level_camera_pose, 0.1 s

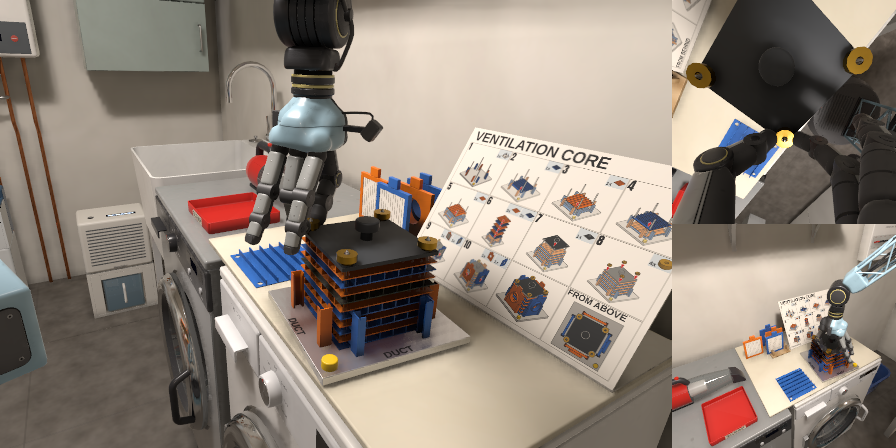R -30 229 630, 0 100 0, -47 0 -88, 19, tips 0 -21 174, 30 98 175, 0 21 177, -30 102 174. Base. Camera 402, 1 36 93, 100 -3 0
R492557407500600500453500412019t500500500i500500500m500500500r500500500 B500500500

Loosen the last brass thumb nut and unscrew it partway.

R492557407500600500453500412005t500509497m500484495r500502499
